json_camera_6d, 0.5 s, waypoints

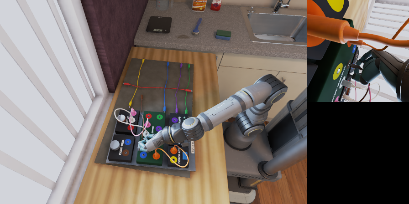R -46 154 714, -61 -3 79, -68 54 -50, 1, tips 12 28 90, 16 47 91, 6 38 53. Base. Camera 1623, -1 -61 -79
{"arm": {"position": [-0.046, 0.154, 0.714], "rotation": [0.417, 0.838, 0.351, -0.677, 0.544, -0.496], "gripper": 0.001, "thumb": [0.012, 0.028, 0.090], "index": [0.016, 0.047, 0.091], "middle": [0.006, 0.038, 0.053]}, "base": [0.000, 0.000, 0.000]}

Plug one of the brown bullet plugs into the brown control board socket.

{"arm": {"position": [-0.043, 0.156, 0.715], "rotation": [0.418, 0.838, 0.350, -0.677, 0.544, -0.495], "gripper": 0.000, "thumb": [0.015, 0.039, 0.085], "index": [0.018, 0.035, 0.083], "middle": [0.006, 0.038, 0.052]}, "base": [0.000, 0.000, 0.000]}
